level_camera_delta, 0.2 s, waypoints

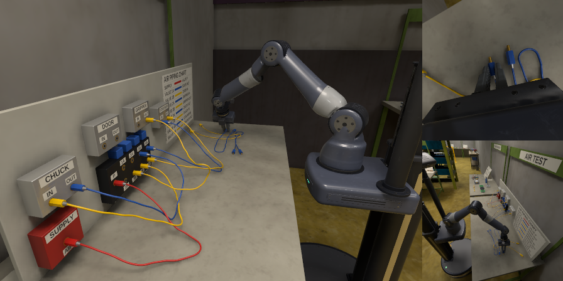R 83 442 1293, 19 87 46, 93 -1 -36, 13. Base. Camera 458, 0 37 93, 100 0 0

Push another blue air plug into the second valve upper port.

R499483501500500500488 B500500500
